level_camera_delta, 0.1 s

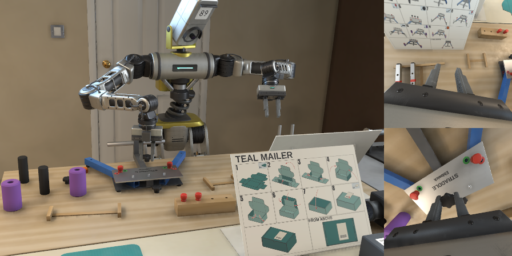R -150 561 1480, 0 100 0, 100 0 0, 29. L 345 417 1649, 3 81 -59, -100 1 -5, 36. Base. Camera 670, 1 28 96, 100 -4 0

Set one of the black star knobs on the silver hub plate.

R501499495500465500490 L500500500 B500500500
